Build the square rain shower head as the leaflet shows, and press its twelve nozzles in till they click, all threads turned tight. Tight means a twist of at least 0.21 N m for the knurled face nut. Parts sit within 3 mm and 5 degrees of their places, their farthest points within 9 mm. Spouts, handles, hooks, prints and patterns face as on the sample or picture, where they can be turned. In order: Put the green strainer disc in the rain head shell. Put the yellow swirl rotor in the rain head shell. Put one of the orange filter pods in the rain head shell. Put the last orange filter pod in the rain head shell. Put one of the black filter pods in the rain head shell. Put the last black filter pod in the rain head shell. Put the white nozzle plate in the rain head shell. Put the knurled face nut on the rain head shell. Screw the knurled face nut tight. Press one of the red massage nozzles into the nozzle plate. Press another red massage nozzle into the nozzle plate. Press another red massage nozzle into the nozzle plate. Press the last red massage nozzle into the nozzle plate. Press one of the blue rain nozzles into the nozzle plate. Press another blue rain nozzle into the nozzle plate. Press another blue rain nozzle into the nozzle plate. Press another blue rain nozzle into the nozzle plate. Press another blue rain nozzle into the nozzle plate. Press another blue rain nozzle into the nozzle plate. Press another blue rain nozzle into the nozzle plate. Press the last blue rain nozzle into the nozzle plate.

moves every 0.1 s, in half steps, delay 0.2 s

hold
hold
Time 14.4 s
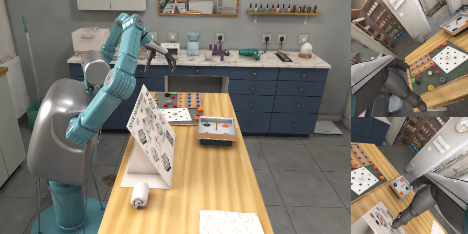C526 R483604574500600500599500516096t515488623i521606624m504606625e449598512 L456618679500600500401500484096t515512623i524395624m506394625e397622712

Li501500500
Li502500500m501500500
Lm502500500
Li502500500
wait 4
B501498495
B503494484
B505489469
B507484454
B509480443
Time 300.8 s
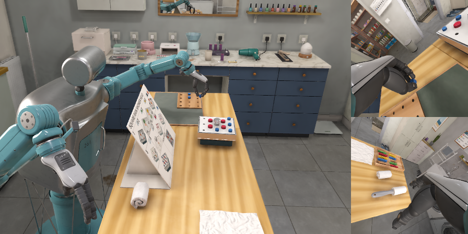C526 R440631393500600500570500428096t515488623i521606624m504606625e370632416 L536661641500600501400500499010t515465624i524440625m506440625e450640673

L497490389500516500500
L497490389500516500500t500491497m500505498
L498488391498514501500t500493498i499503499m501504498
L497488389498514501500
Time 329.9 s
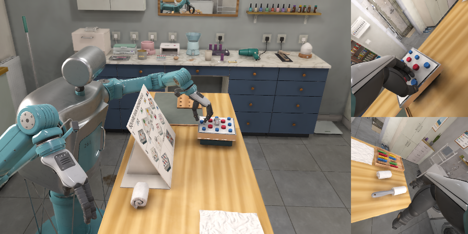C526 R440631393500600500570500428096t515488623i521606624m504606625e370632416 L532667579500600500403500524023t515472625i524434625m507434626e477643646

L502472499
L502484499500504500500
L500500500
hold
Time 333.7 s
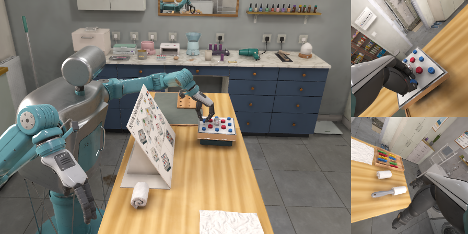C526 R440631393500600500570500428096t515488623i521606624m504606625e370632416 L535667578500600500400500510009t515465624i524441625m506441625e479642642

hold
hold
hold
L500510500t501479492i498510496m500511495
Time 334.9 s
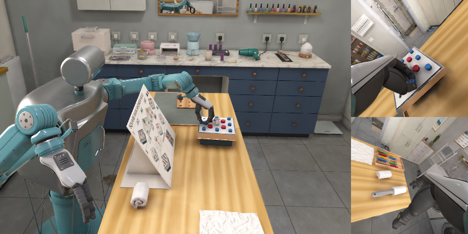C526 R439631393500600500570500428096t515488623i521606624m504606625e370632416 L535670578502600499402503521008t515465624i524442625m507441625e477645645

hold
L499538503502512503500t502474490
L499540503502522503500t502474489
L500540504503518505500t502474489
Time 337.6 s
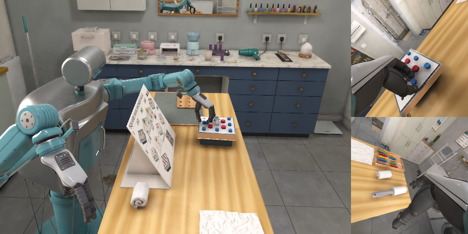C526 R440631393500600500570500428096t515488623i521606624m504606625e370632416 L535668579500600500404500529021t516472624i524435625m506436626e477644646

L500500500500474500500t500494499i500503500m500503499e507490489
Lt500497500m500505500
Li500503501
Lt499504501i500504501m500499501
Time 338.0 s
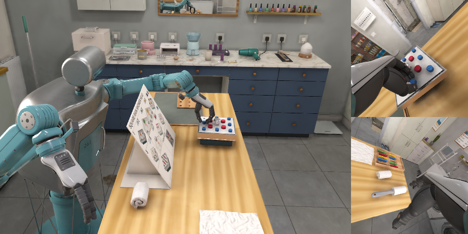C526 R440631393500600500570500428096t515488623i521606624m504606625e370632416 L535668578500600500400500510014t516467623i523437625m506438625e479643643

Li500505500m500498500
Lt500499500i500502499m500502499
Lt501492498i500503498m500505498
Lt501490497m500506498
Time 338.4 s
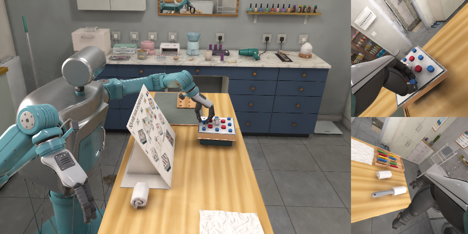C526 R440631393500600500570500428096t515488623i521606624m504606625e370632416 L535668578500600500400500510015t515470625i524441626m507438626e479643643

L501502497t501492498i499503499
L501502495t500492498i499504499
Lt500492498i499505499m499505498
hold
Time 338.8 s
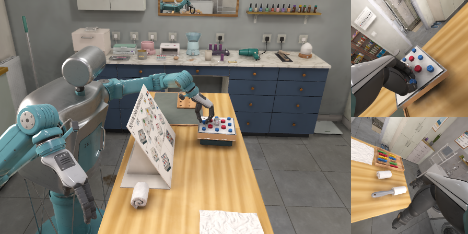C526 R440631393500600500570500428096t515488623i521606624m504606625e370632416 L535668578500600500400500510011t515467624i524440625m507440625e479643643

hold
Lt500496499i499502499m500502499
Lt501500500i500499500m501500500
Lt500501500m501499500
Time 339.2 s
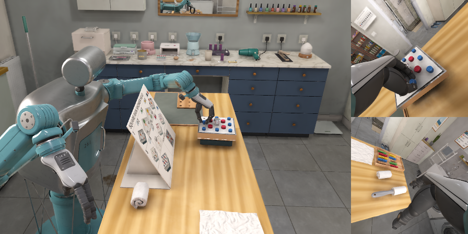C526 R440631393500600500570500428096t515488623i521606624m504606625e370632416 L535668578500600500400500510011t515467624i524441625m506441625e479643643

Lt500502500i500498500m500498500
L500500500
L500498500t500498500i500501500m500501500
Lt501494499i500503499m500503499
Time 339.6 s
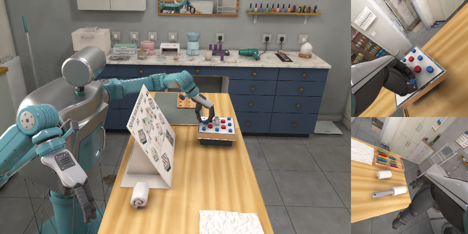C526 R440631393500600500570500428096t515488623i521606624m504606625e370632416 L535668578500600500400500510015t515469624i524439625m507439625e479643643

L500498500t501490498i499505499m500505499
Lt501489497i499505498m499505498
Li499505499
Li499506498m500505498
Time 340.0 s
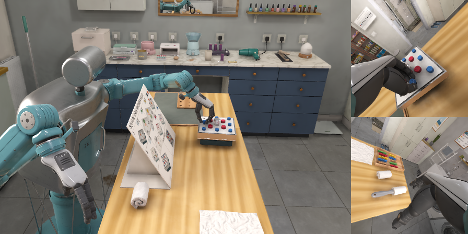C526 R440631393500600500570500428096t515488623i521606624m504606625e370632416 L535668578500600500400500510011t515467624i524440625m507440625e479643643

Lt500490497
Lm500505498
hold
Lt501489497m500506498
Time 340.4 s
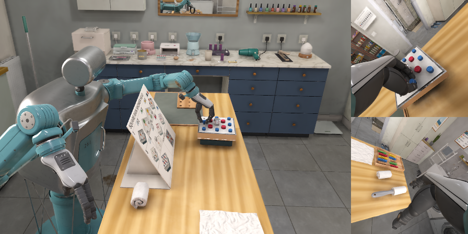C526 R440631393500600500570500428096t515488623i521606624m504606625e370632416 L535668578500600500400500510010t515466624i524441625m506440625e479643643

hold
Lt501488496i499506498
hold
L500498500m499506497
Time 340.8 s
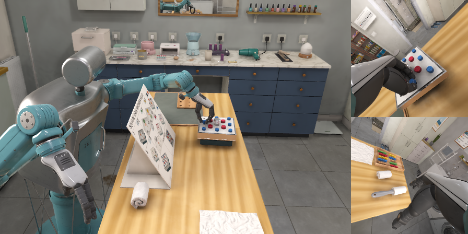C526 R440631393500600500570500428096t515488623i521606624m504606625e370632416 L535668578500600500400500510010t515466624i524441625m507441625e479643643

L500496500t501488496
L500494500
L500494500
L500492500
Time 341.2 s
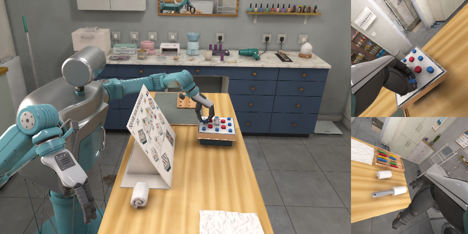C526 R440631393500600500570500428096t515488623i521606624m504606625e370632416 L535667578500600500400500510010t515466624i524441625m506441625e479643643

L494494501
L482500505
L482506508
L491508505
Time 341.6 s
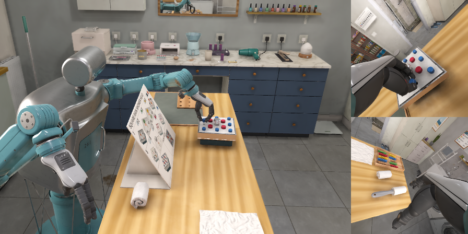C526 R440631393500600500570500428096t515488623i521606624m504606625e370632416 L534666578500600500400500510010t515466624i524441625m506441625e479642643

L498508501
L499508498
L500506500t500494498i499503499m500503499
Lt500501500i500501500m500501500
